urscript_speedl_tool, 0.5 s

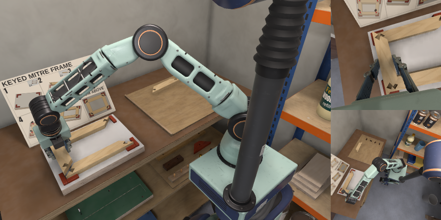R -420 646 626, -24 91 33, 80 -1 60, 44. Base. Camera 732, -2 60 80, 100 4 0

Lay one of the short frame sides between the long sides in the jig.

speedl(in_tool([-0.006, -0.001, 0.014, 0.00, 0.00, 0.00]), a=5)
rq_move(189)
set_base([0.000, 0.000, 0.000])
